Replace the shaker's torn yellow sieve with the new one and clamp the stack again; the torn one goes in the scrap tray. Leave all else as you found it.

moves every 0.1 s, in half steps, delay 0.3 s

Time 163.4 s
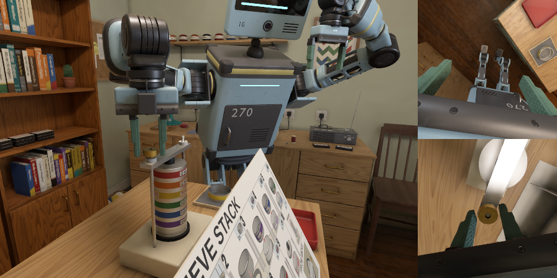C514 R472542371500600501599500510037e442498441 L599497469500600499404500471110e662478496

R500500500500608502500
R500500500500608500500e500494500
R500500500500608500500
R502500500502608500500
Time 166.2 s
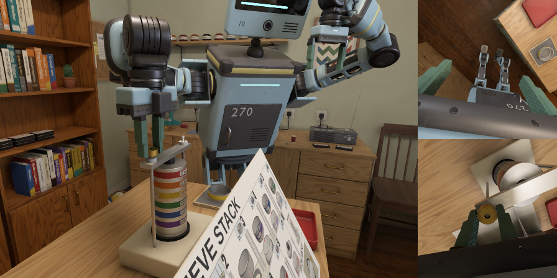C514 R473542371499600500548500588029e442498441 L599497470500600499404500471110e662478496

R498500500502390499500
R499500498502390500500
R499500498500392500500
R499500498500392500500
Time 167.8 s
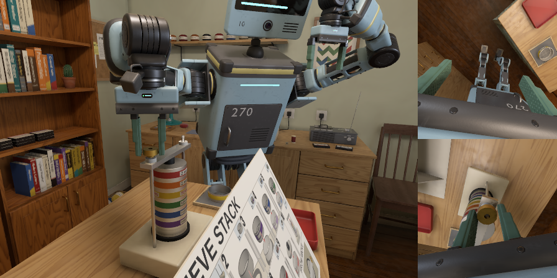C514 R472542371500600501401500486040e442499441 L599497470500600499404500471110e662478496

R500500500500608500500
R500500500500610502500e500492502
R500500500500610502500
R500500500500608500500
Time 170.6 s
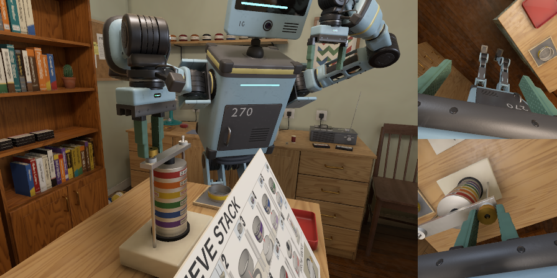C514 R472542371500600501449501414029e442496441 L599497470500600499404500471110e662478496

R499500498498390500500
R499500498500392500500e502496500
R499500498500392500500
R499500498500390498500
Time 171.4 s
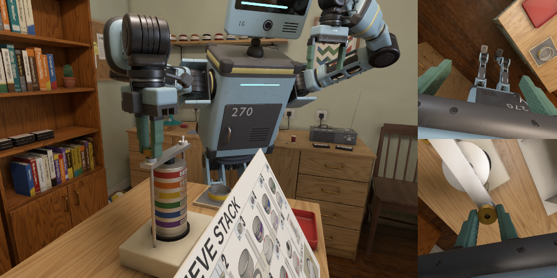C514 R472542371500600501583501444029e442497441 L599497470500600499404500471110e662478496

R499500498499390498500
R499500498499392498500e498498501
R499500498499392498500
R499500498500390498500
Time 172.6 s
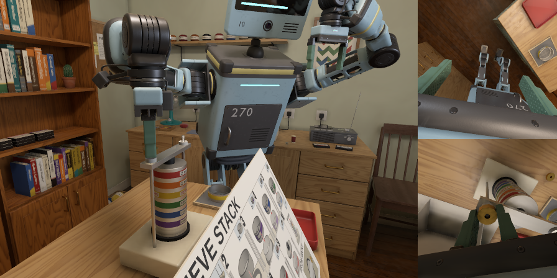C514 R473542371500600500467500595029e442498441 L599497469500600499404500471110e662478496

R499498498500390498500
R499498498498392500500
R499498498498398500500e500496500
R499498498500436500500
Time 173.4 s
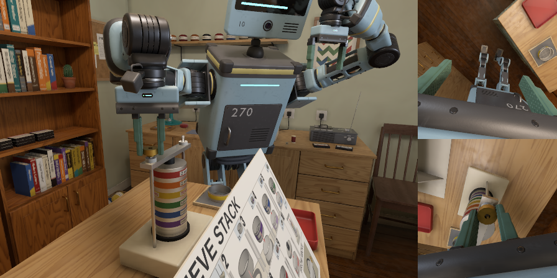C514 R473542371500600501402500482029e442499441 L599497470500600499404500471110e662478496

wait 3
R498500500500508500515
R499500498498522500508
R500500498498558500500
R500500500500590500500
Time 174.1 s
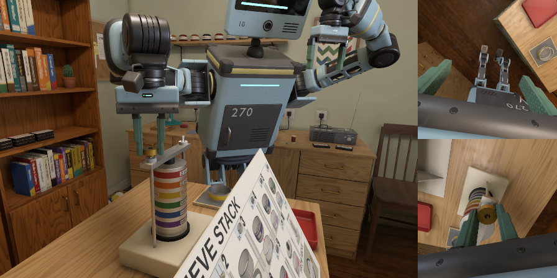C514 R472542371500600501402500482031e442499441 L599497469500600499404500471110e662478496

R500500502502604500500
R500500500500608500500
R500500500500608500500
R500500500500608500500e500494500
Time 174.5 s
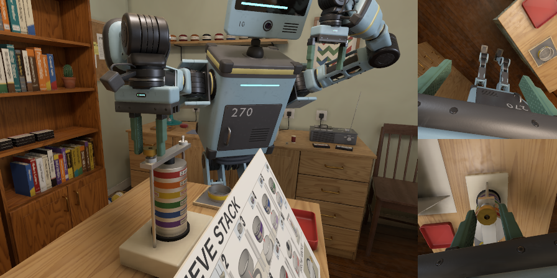C514 R472542371500600500405500532037e442499441 L599497469500600499404500471110e662478496

R500500500500608500500
R502498500500608502500
R500500500500608502500
R500500500500608500500
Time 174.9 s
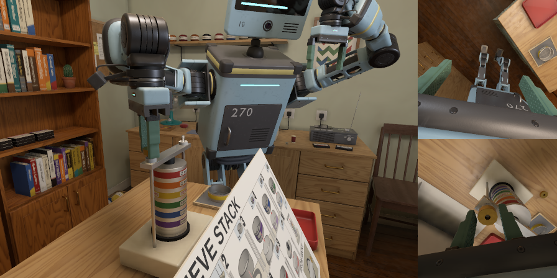C514 R472542371500600500459500591037e442499441 L599497469500600499404500471110e662478496

R500500500500608500500e500492502
R500500500500608500500
R500498500500606500500
R500500500502606500500
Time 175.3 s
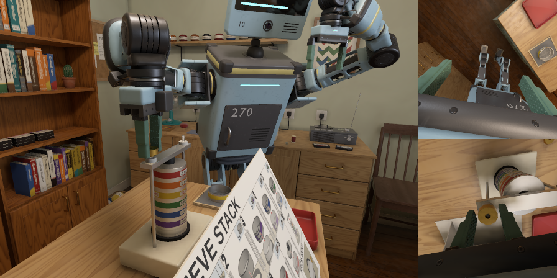C514 R472542371500600500540500592037e442499441 L599497469500600499404500471110e662478496

R500500500502608500500
R500500500500608502500
R500500500500608502500e500492502
R500500500500608500500
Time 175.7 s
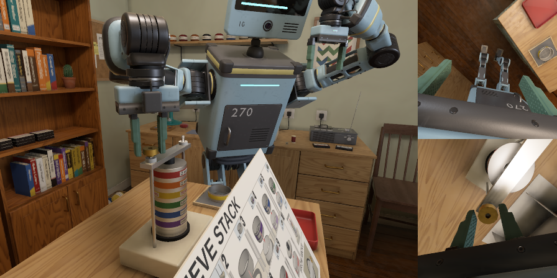C514 R472542371500600501594499534037e442498441 L599497469500600499404500471110e662478496

R500500500500608500500
R500502500500608502500
R500500500500608502500
R500498500500598500479
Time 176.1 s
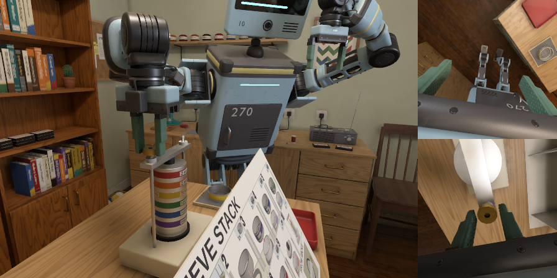C514 R472542371500600500589500454037e442497441 L599497470500600499404500471110e662478496

R500500500500554500500
R500500500502500500500
R500500500500446500500
R500500500500410500500e500496500
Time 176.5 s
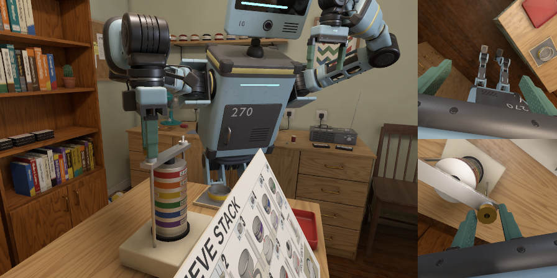C514 R472542371500600500534500406029e442497441 L599497469500600499404500471110e662478496

R500500500500396500500
R500500500500392498500
R500500500500392498500
R500500500500392498500
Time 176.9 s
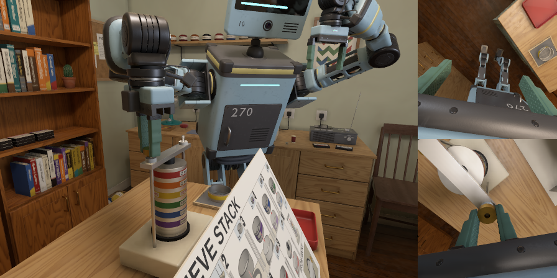C514 R472542371500600500573500431027e442497441 L599497469500600499404500471110e662478496

R500500500500392498500
R500500500500392498500e500498500
R500500500500392498500
R498500500500392498500
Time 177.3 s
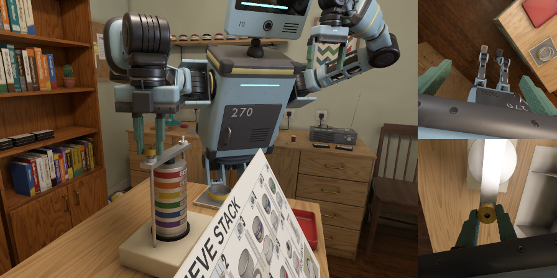C514 R473541371500600500600500507027e442498441 L599497469500600499404500471110e662478496

R498500500500392498500
R498500500500392498500
R498500500502392499500
R498500500502392499500e502496500
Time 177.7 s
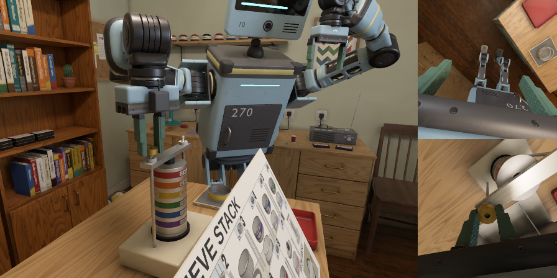C514 R473541371499600500563501578027e442498441 L599497470500600499404500471110e662478496

R498500500502394499500
R498500500502394499500
R498500500500392498500
R497500497500392500500
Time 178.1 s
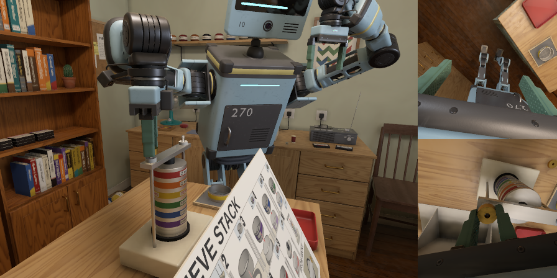C514 R473541371500600500486500599027e442498441 L599497470500600499404500471110e662478496

R499500498500392500500
R499500498500392498500
R499500498500392500500e502496499
R499500498500400500500
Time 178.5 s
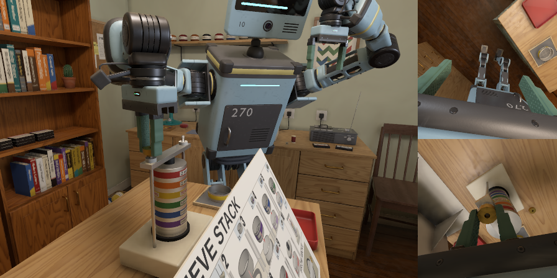C514 R473541371500600500418500557027e442499441 L599497470500600499404500471110e662478496

R499494498500438500500
R499490498
hold
R500496498
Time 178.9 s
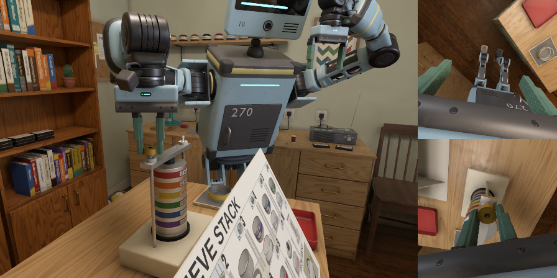C514 R472541371500600501400500491027e442499441 L599497470500600499404500471110e662478496

hold
hold
R500480498
R496464499
R479470501498502500500
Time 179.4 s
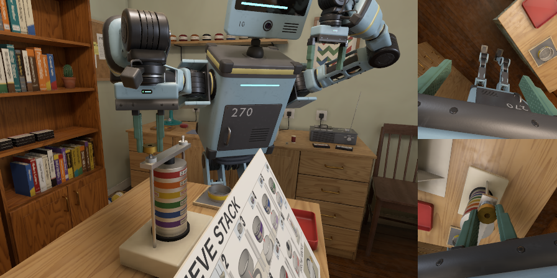C514 R472540371500600501402500482027e443499440 L599497470500600499404500471110e662478496

R458488505500506500500
R433508507500510500500
R417530512500514500500
R421558513500518500500
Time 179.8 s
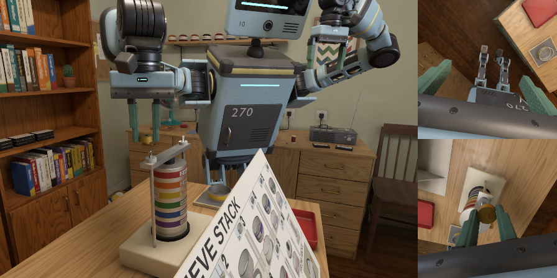C514 R469535371500600500402500483027e442497441 L599497469500600499404500471110e662478496

R435578514500522500500
R452590513500524500500
R464596512500524500500
R473600510500524500500e480528516
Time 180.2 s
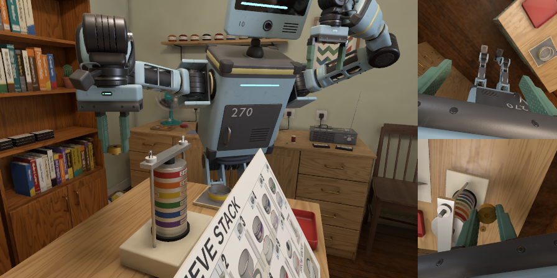C514 R453544373500600500400500494027e434501446 L599497469500600499404500471110e662478496

R477602511500524500500e485524511
R483602512500524500500
R485602513500522500500
R485600513498520500500
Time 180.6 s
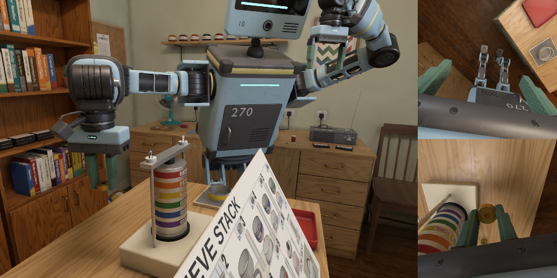C514 R445565376500600500401500513027e427508451 L599497469500600499404500471110e662478496

R483600512500520500500
R479594512500516500500
R477584509500512500500
R486566507
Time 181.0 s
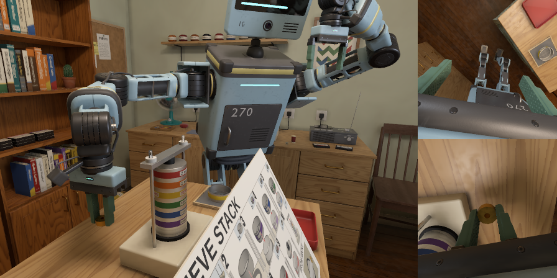C514 R441588379500600501404500529027e426515453 L599497469500600499404500471110e662478496

R497548503
R500524500
R500506500
hold
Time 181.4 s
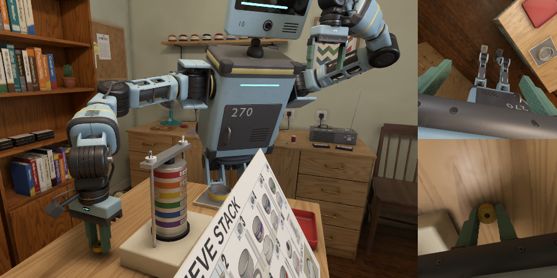C514 R438605381500600501407500536027e427522452 L599497469500600499404500471110e662478496

R500502500500500500500
hold
R500500500
R500498500500500500515
R500498500500500500514
hold
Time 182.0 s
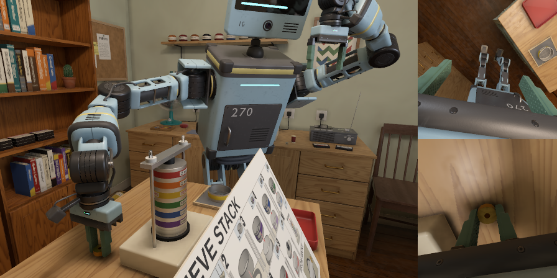C514 R438607381500600500407500536027e427523452 L599497470500600499404500471110e662478496

hold
hold
hold
R500488500
R500472500
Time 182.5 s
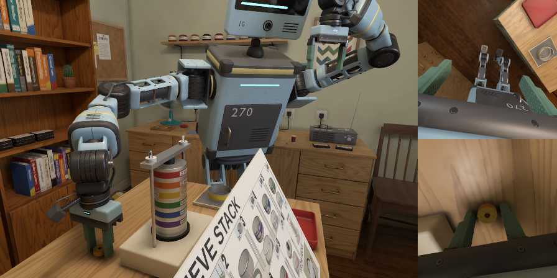C514 R438607381500600500407500536041e427523452 L599497469500600499404500471110e662478496

R502446500
R504422499500498500500
R511408498500496500500e488464509
R515406497500496500500e493462504
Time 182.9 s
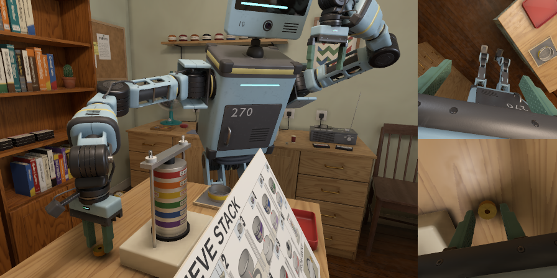C514 R438602381500600500407500536041e426522452 L599497469500600499404500471110e662478496

R521406497500494500500
R523406497502494500500
R526406496502494500500
R530406495500494500500
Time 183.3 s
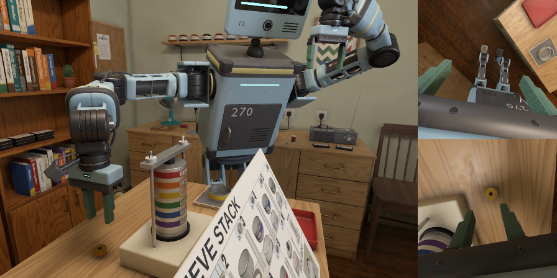C514 R441582380500600500406500534041e424514455 L599497470500600499404500471110e662478496

R532408493500494500500
R532408493500492500500
R531408491500494500500
R534410487502496500500
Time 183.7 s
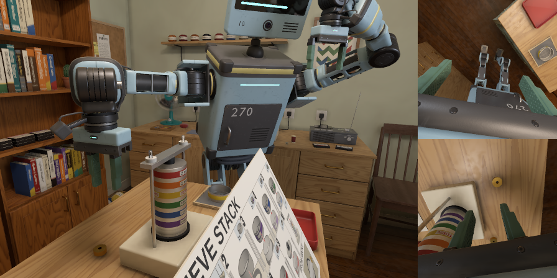C514 R447561379500600500404500529041e424509454 L599497469500600499404500471110e662478496

R545420482502496500500e542460469
R559432477500496500500
R569458475
R571486475
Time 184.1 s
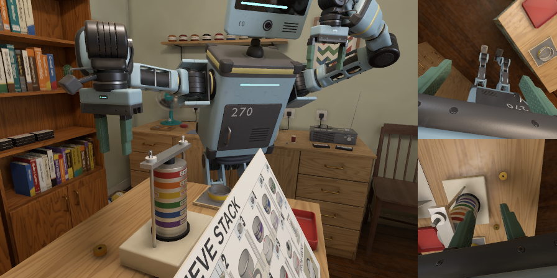C514 R454541377500600500403500525041e429502450 L599497470500600499404500471110e662478496

R557512482
R538524488
R518518494
R504508499
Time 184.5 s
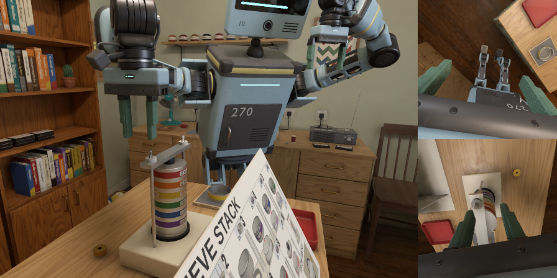C514 R469534372500600500403500524041e440497442 L599497469500600499404500471110e662478496

hold
hold
R500512500
R500524500
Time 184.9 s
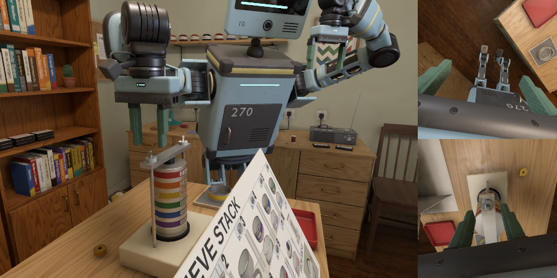C514 R472537371500600500403500524041e443498440 L599497469500600499404500471110e662478496

R500526500
R500522502
R500520502
R500516500
